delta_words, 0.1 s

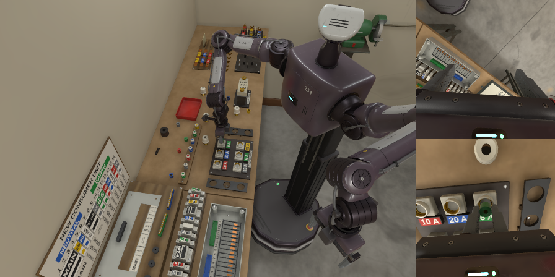R 12 1179 965, 0 100 0, 18 0 98, 21. L 283 779 261, 0 100 0, 43 0 -90, 110. Base. Camera 1249, -4 77 63, 100 5 0

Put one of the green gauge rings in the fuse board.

R left 1 down 10 tipaway 0 close 10 L right 0 B500500500
